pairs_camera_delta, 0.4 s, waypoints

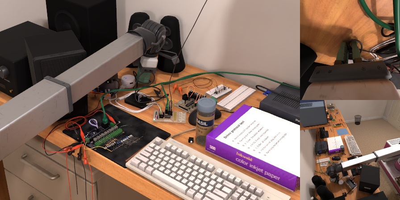R -26 -77 1786, -19 83 52, 23 55 -80, 15. Camera 1661, 1 -84 -53

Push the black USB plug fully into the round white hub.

position x=+6 y=-1 z=+2 rotation rx=+0.0 ry=+0.1 rz=-0.1 grip=-15
